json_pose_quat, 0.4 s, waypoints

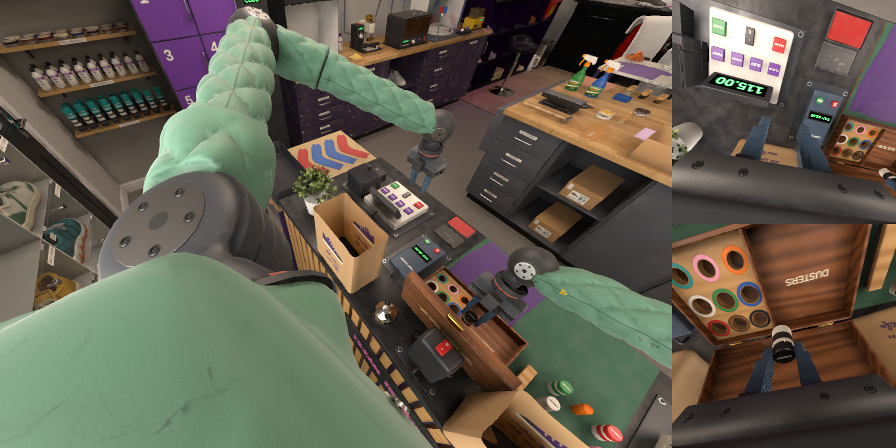R 537 48 1027, -34 1 -94, -3 -100 0, 29. L 703 430 1133, 0 0 -100, 0 -100 0, 40. Base. Head 55 50. Camera 110 68 1693, 36 52 -77, 82 -57 -1
{"right": {"position": [0.537, 0.048, 1.027], "rotation": [0.004, -0.985, 0.013, 0.174], "gripper": 0.029}, "left": {"position": [0.703, 0.430, 1.133], "rotation": [0.001, 1.000, 0.000, -0.002], "gripper": 0.040}, "base": [0.000, 0.000, 0.000], "head": [0.959, 0.872]}

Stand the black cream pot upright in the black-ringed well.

{"right": {"position": [0.531, 0.093, 0.983], "rotation": [0.006, -0.985, 0.013, 0.173], "gripper": 0.026}, "left": {"position": [0.703, 0.430, 1.132]}}
